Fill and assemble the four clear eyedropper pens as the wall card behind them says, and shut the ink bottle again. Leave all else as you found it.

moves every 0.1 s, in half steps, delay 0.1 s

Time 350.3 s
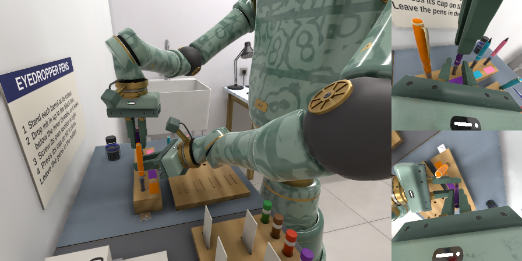C523 R465561366500600500400500498011e493517432 L463574366410534526527500596026e537519295

hold
L502500500500500500474
hold
hold
hold
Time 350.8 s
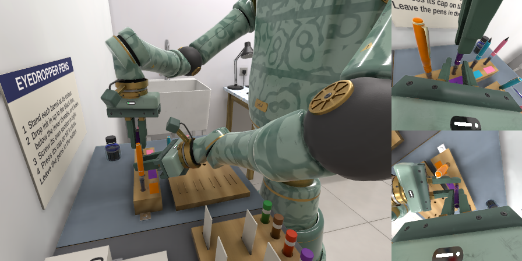C523 R465561366500600500400500498011e493517432 L463574366410534526527500596024e537519294

hold
hold
hold
hold
hold
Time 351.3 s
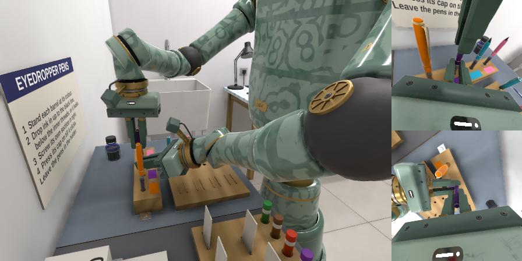C523 R465561366500600500400500498011e493517432 L463574366410534526527500596011e537519294

hold
R502490500
R502482500
R502486500500500504500
R502494500500500506500
